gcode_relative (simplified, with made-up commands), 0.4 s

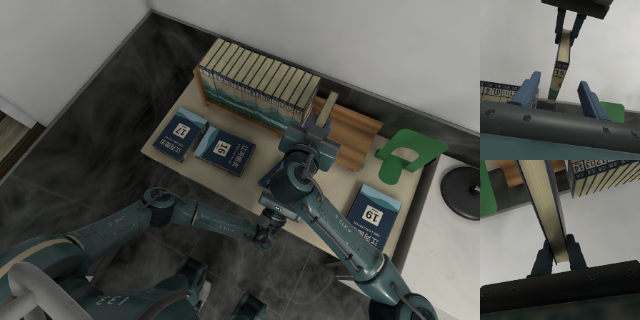R 613 -79 1123, 91 4 -42, -2 100 5, 23. L 529 -76 1004, 83 0 55, 3 -100 -5, 62. Base. Camera 263 -112 1695, 30 24 -92, 50 -87 -7

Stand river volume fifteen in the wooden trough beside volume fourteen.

T1 G91 G1 X0.0 Y0.0 Z0.0 A0.0 B0.0 C0.0 S0.8
T2 G91 G1 X38.5 Y0.6 Z26.0 A0.0 B0.0 C-0.5 S61.8
